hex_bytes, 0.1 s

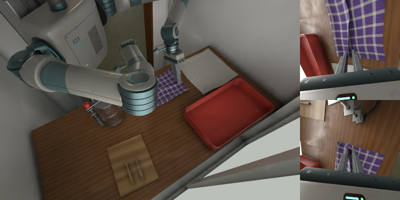R -60 696 444, 19 89 -41, -45 45 77, 16. L 135 696 555, 22 89 -39, -44 45 78, 16. Base. Camera 1527, -3 86 52, 100 3 0

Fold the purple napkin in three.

7FD86F79F74F818809D457F586E79F7588107F8D3B800800800
